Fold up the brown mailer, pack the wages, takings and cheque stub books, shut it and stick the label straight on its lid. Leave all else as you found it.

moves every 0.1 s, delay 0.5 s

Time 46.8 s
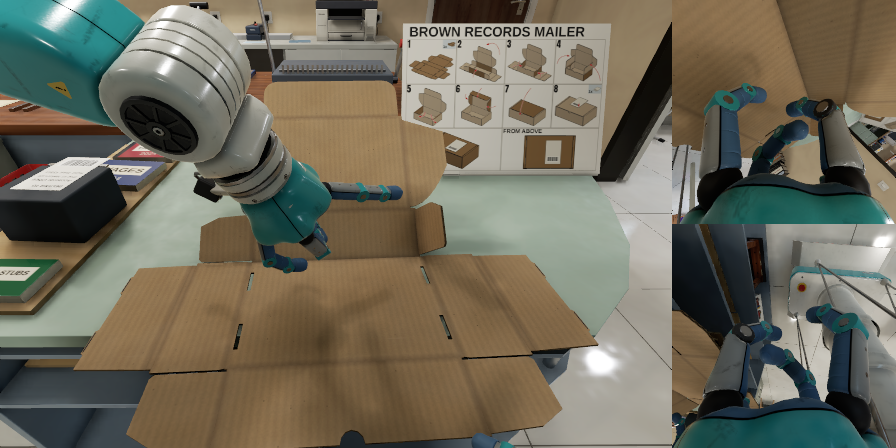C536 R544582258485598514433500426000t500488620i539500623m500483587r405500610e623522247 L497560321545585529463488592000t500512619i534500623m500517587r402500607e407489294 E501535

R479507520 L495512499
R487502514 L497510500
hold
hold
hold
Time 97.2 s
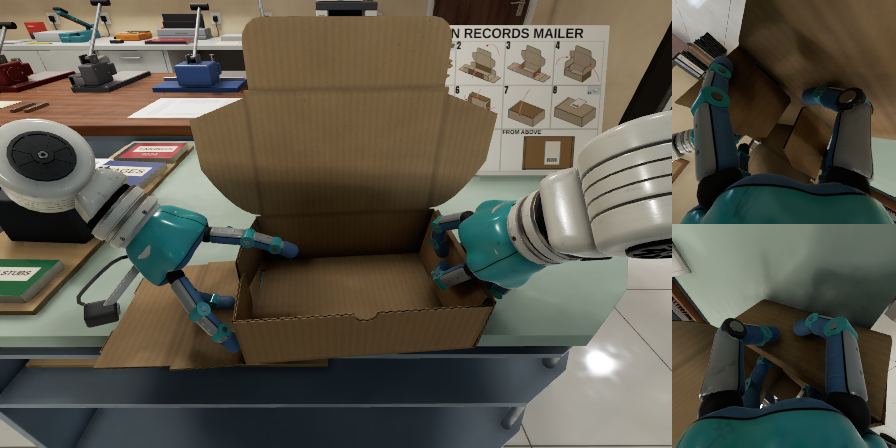C535 R534566321480579558428529436014t500484617i523500619m500512616r487500617e614506273 L474570315569572502428569499098t500534620i571500624m500422621r413500615e385494280 E501535

R500510501499504489500i476500486m500489494r516500489 Lt500501501
R500510501499504489500 Lt500499500
R500510501499504490500 Lt500499499i495500502
R500510501499503494500 Lt500499498i493500502
Lt500500498
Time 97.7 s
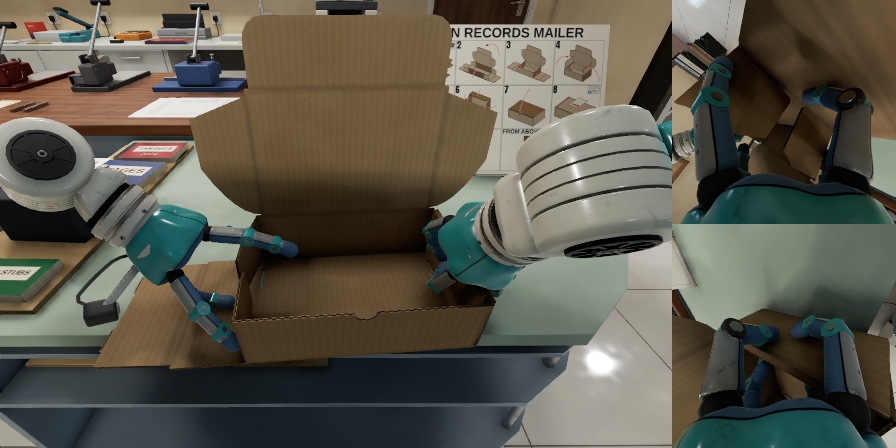C535 R534567321499580560431543442012t500484617i519500618m500509613r490500615e605507279 L474570315569572502428569499098t500534620i571500624m500422621r413500615e384494280 E501535

hold
hold
Lt500505504i503500499r498500498
R501509501498500499500 Li515500493r490500492
Lt500505504i519500490r486500488
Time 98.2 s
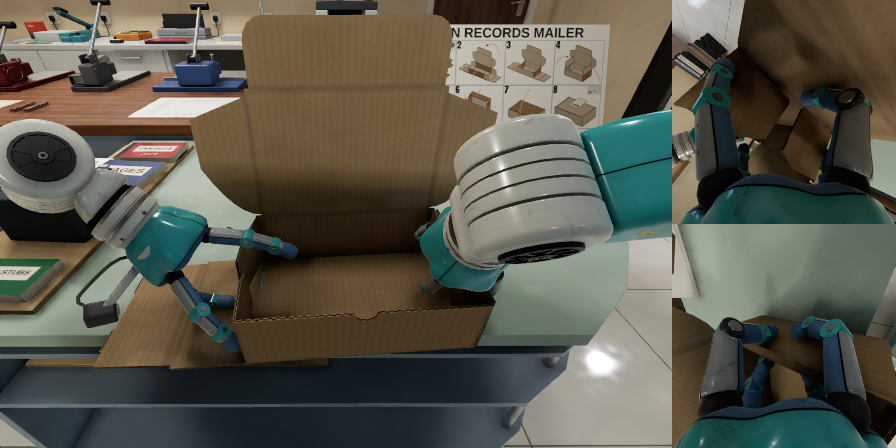C535 R534567321513579560434552446013t500483617i518500618m500509612r491500615e598508281 L474570315569572502428569499096t500532618i569500624m500422621r413500616e384495280 E501535

Lt500506504i518500490
Lt500506503i517500488r495500495
Lt500506501i512500490r501500500
Lt500508500i507500494r502500502
Lt500511500r501500501
Lt500513501i501500500
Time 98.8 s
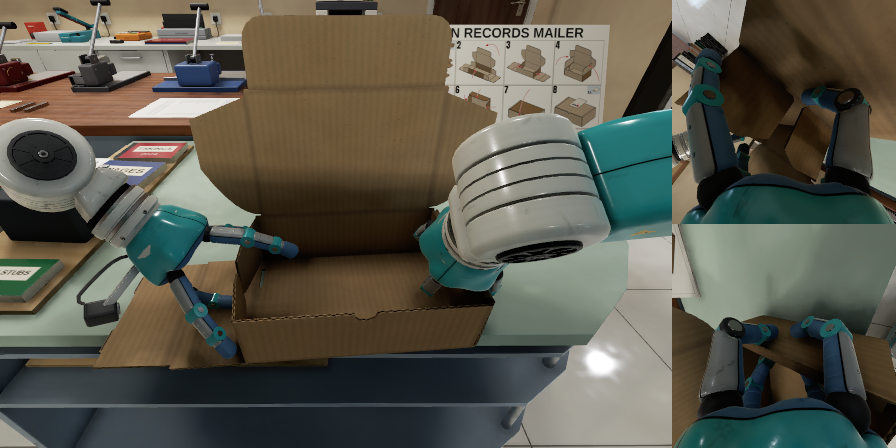C535 R534567322513579560434552445013t500483617i518500618m500509612r491500615e598508282 L474570315569572502428569499097t500533621i586500616m500422621r401500606e385494280 E501535

Lt500514502
Lt500514503
Lt500515503
R500500501500500500500 Lt500514504
Lt500513504
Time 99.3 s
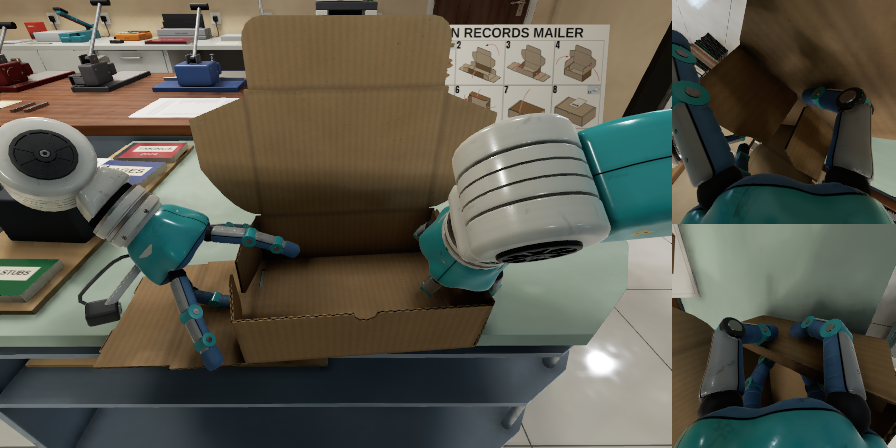C535 R534567322513579560434552445013t500483617i518500618m500509612r491500615e598508282 L474569315569572502428569499099t500535620i597500607m500422621r402500607e385494281 E501535

Lt500513504
hold
Lt500514502
R500499500500500500500 Lt500514501
Lt500514500
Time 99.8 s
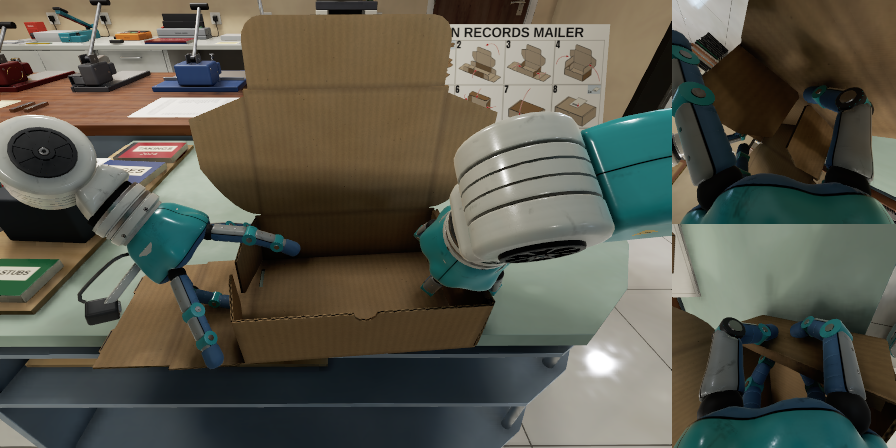C536 R534567321513579560434552445013t500482618i518500618m500509613r491500615e598508281 L474569315569572502428569499099t500535622i597500608m500422621r402500607e384494280 E501535

Lt500514499
Lt500514498
R500499500500500500500
Lt500512501
Lt500510504
Lt500508506
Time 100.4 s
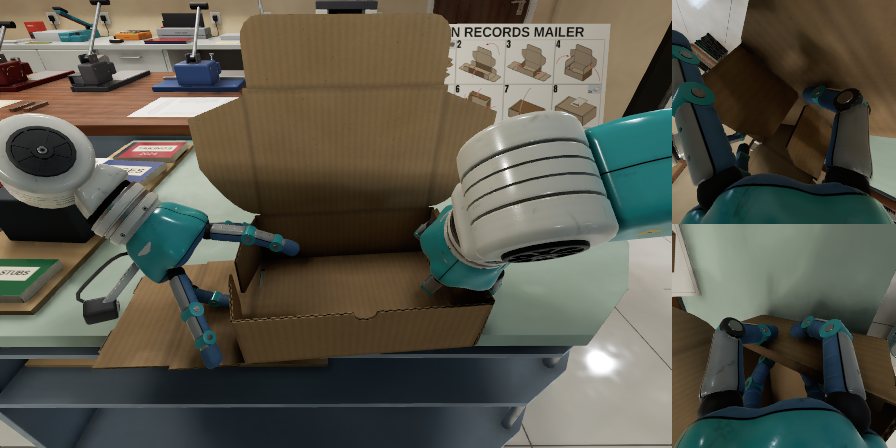C536 R534566321512579560434552445013t500482618i518500618m500509613r491500616e598508281 L474569315569572502428569499099t500535621i597500608m500422621r402500607e385494280 E501535

Rt500511494i480500488m500490494r514500490
Rt500505498i491500496m500496498r506500496 L497501499
Rt500499500i501500500m500501500r499500500 L496497499
Rt500498500i502500500m500502500r498500500 L492494498
Rt500497500i503500500m500503500r497500500 L489492497
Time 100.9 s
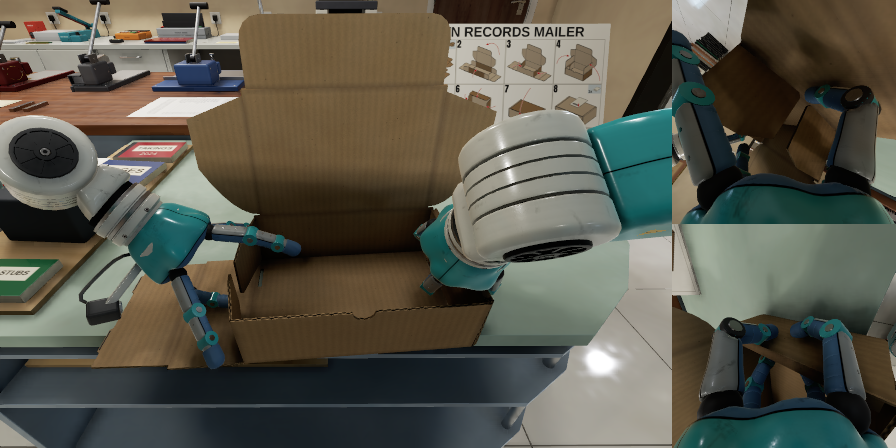C536 R534566321511579560434551445013t500482618i518500618m500509613r491500616e599508281 L474569315569572502428569499100t500536619i597500608m500422621r402500607e385494280 E501535

Rt500496500i504500500m500504501r496500501 L486492496500498500500t500506501
Rt500491503i508500503m500513506r485500505 L483491495500497499500t500504501
Rt500491504i509500504m500516508r483500506 L481490495499496499500i501500499
R499498499i508500503m500515507r485500505 L481490494500496500500r499500500
R500489499499501499500t500496502m500510504r491500503 L484493486502502505500
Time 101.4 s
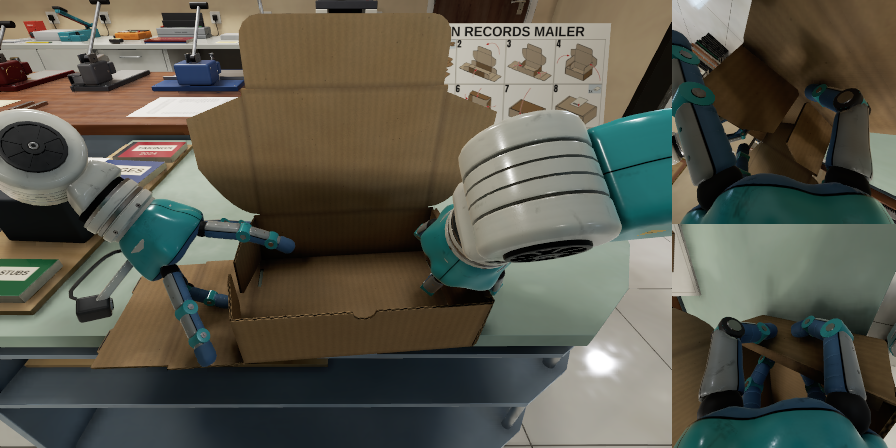C536 R534566321512579560434551445016t500480618i520500619m500510613r489500616e599508281 L472567314569572502428569499105t500541624i597500608m500422621r402500607e382492279 E501535

R501478500498501499500t500497501i503500501m500506502r495500502 L488496476505508511500i501500499
R502469500m500504501r497500501 L490497471507511513500
R501463499 L490499470507512514500
R493464499496499501500i501500500r498500500 L490502469508512514500
R485472498491498503500m500501500 L490504471509512513500
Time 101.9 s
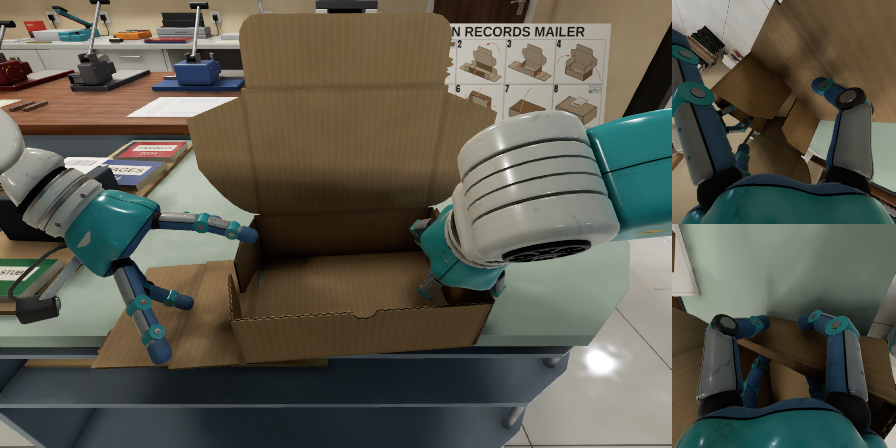C536 R534566321512579560434552445043t500470622i530500622m500527621r472500622e598507281 L462563311569573506428569495111t500547625i598500607m500422621r402500607e374485273 E501535

R476485498486498505500e485490510 L491507472510512512500
R470497498482497506500 L492510473511512511500e493518490
R467506497480496507500 L492514475512512509500e492528485
R466512497480496508500 L492517476513513508500e491534480
R468521497481497507500 L493521479515512507500e491538475
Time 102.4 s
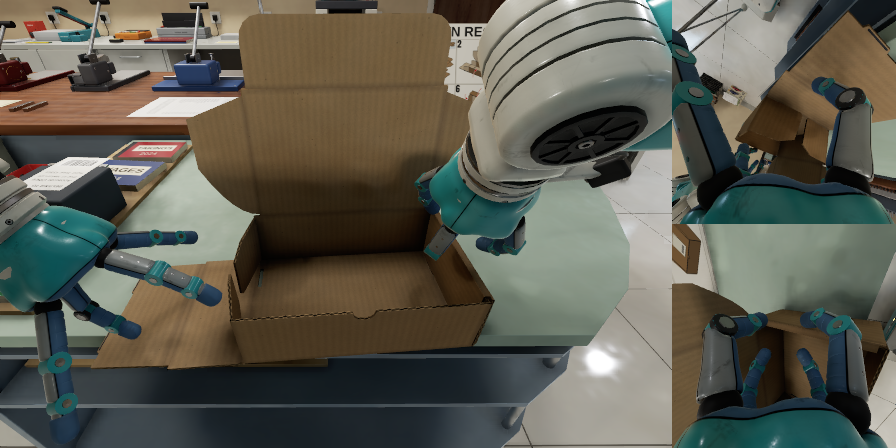C536 R532549321511583555434548442050t500468623i532500623m500532623r468500623e598499285 L456564296549587504414548520111t500547625i598500607m500422621r402500607e373475274 E501535

R471530497482497506500 L495525481515511505500e492541471
R480529498488498505500 L497523486513509502500e494534473
R491522499495499503500 L498518492510507501500e496526476
R498518499498500501500 L499515495508505500500e497522476
R498518499 L501515495507505499500e496531461
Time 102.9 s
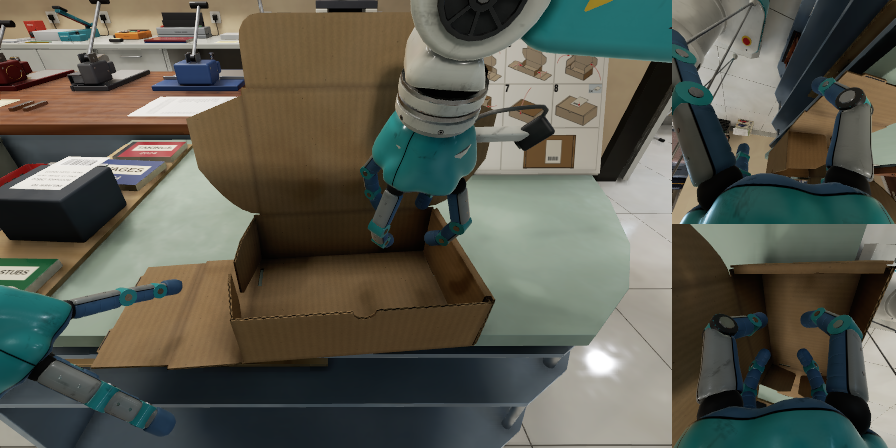C536 R515552319498597523434516427051t500468623i533500623m500532623r467500623e585501288 L451571282535593515416524548111t500547625i598500606m500422621r402500607e369490265 E501535

R497517499499500500500 L501515497507505498500e498541443
R499515499 L498519498508504498500e504544432
R501512500 L498521499509504498500e511539434
R500511500 L498522501509505498500e515530446
R500511499 L498527507509505497500e514521467
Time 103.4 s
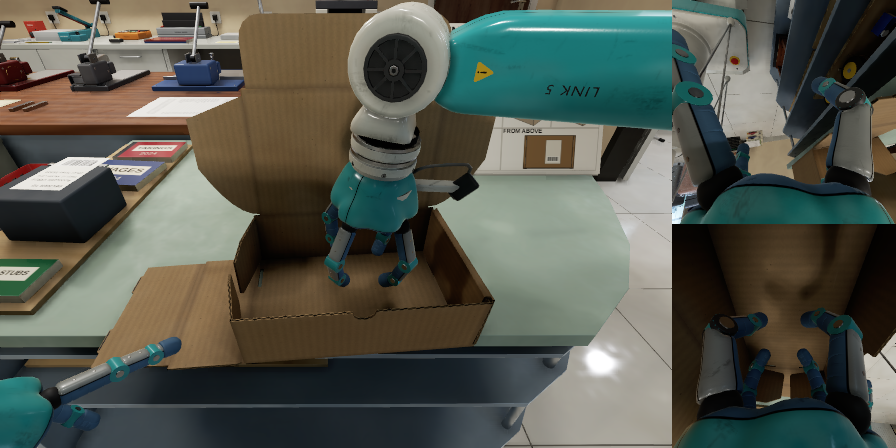C536 R508566318493600507435500424051t500468623i533500623m500532623r467500623e579507286 L450583277535589529423509563111t500547625i598500606m500422621r402500607e366507249 E501535

R500510499 L499528512509504495500e512515486
R500508500 L500517509506503497500e508509494
R500507500i501500502 L500505503502501499500e503504497
Ri501500503 L500500501e500501500
Ri501500504
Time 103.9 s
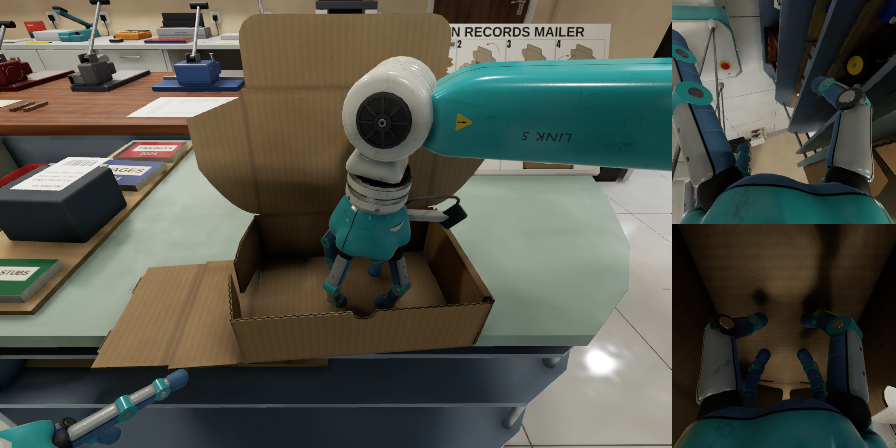C536 R507574318493600506435500424051t500468623i532500623m500532623r467500623e577510285 L449595277541583538430502571111t500547625i598500606m500422621r402500607e371525220 E501535

Ri502500504 L500499502
Ri502500504 L499498512
Ri503500504 L497497523
Ri503500504 L497492523
L498487515
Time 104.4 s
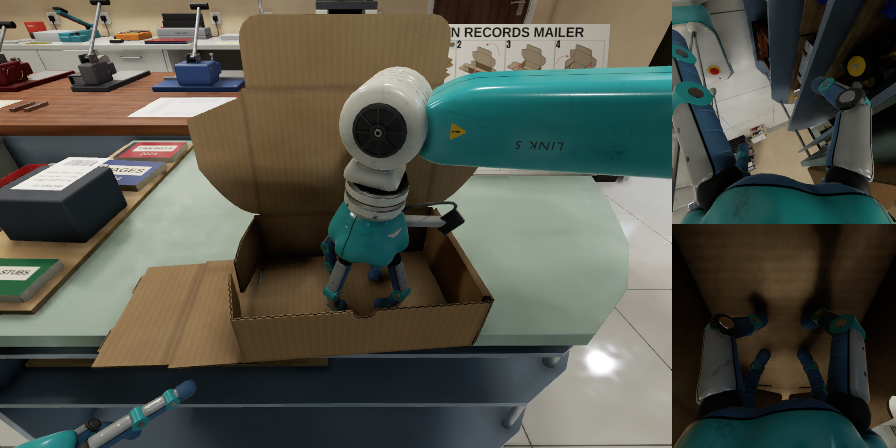C535 R507574318494600506436500424051t500468623i532500621m500532623r467500623e576510285 L449601280545579542432500574111t500547625i598500606m500422621r402500607e373527219 E501535

Ri503500504 L499482505498497502500
Ri504500504 L500478498495494504500r501500501
L503476494493492505500r501500501
Ri504500504 L506476492492490505500r501500500
L509477491490489504500
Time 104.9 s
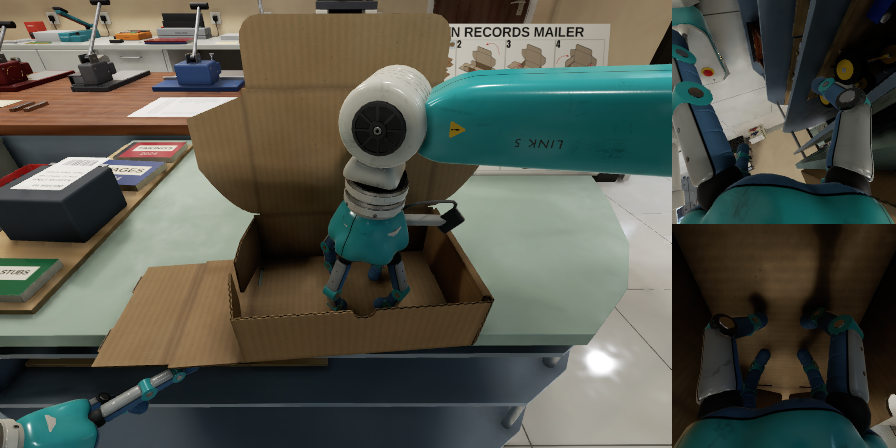C535 R507574318494600505435500424051t500468623i532500622m500532623r467500623e576510285 L448599288545579542432500574111t500547625i598500606m500422621r402500607e372526226 E501535

Ri505500504 L511478492489490503500r500500499
Ri505500504 L513478493489491502500r499500499
L513479495489492501500r496500497
L515480497490493501500r493500494e514507520
L517480497490494501500r492500493
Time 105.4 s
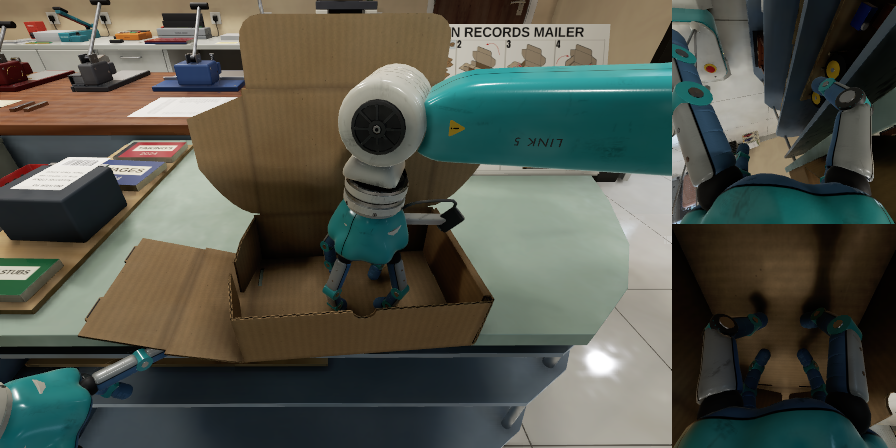C535 R507574318494600505436500424051t500468623i532500623m500532623r467500623e576510286 L449588286533586538422502563111t500547625i598500606m500422621r406500610e375528225 E501535

Ri506500503 L518482498490495501500r492500493
L519484499490496501500
L520485500491496500500r493500494
L520488501491496500500r497500497
Ri506500503 L513493501494498500500r501500500
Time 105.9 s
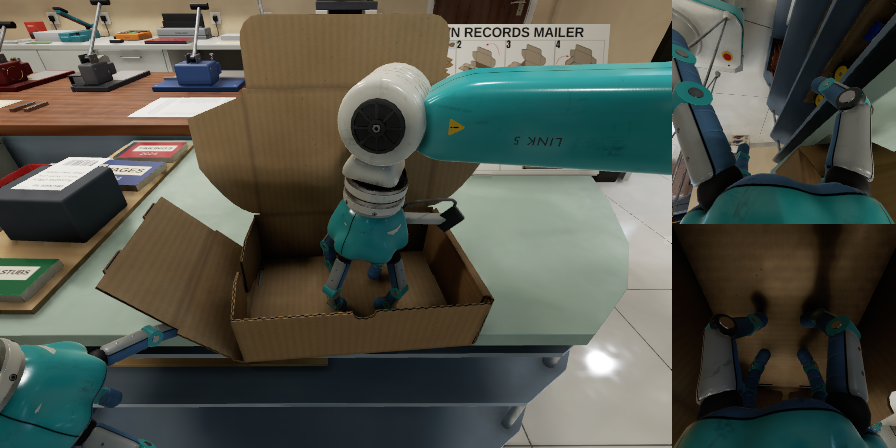C535 R507574319494600505436500424051t500468623i532500623m500532623r467500623e576510286 L456577282525594524413511547111t500547625i598500606m500422621r406500610e383534233 E501535

L505497501r501500500
Lr499500498
Ri506500503 Lr497500497
hold
hold
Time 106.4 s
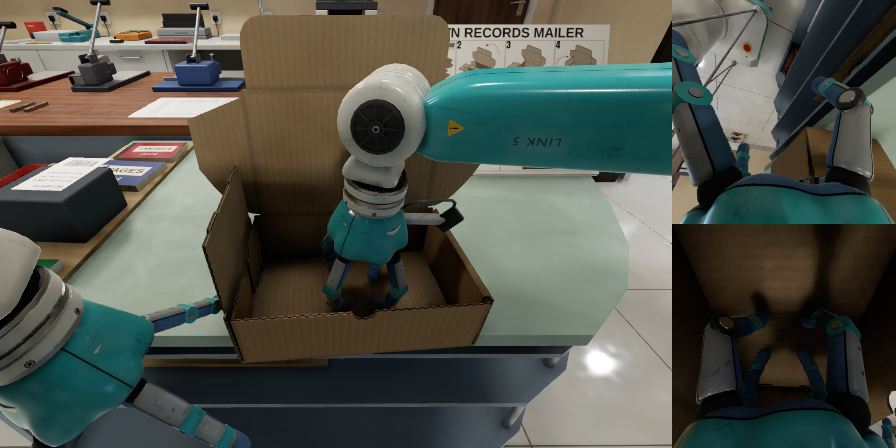C535 R507574319494600505436501424051t500468623i532500623m500532623r467500623e576510286 L466570281522597509408518536111t500547625i598500606m500422621r401500606e393538243 E501535

L488509501507506500500t500506498i466500517m500514503r534500517
L475519501514509500500t500502498i462500517m500517503r537500517
Ri507500502 L470525495516510500500m500516502
L474525490516510499500i482500502m500512500r517500502
L480520487515511498500t500499500i487500500m500511500r512500500
L484513487514512497500t500507500i488500500m500511500r512500500
